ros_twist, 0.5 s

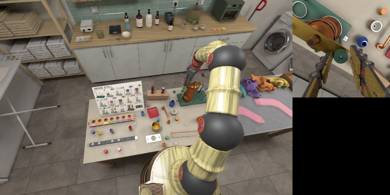R 690 -184 1088, -1 0 -100, -68 73 0, 38. Base. Camera 50 187 1895, 53 -2 -85, -3 -100 0

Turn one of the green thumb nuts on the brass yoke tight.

twist: {linear: {x: 0.002, y: 0.002, z: 0.000}, angular: {x: 0.01, y: 0.00, z: 2.01}}
gripper: {position: 0.038}
cmd_vel: {linear: {x: 0.000, y: 0.000}, angular: {z: 0.000}}
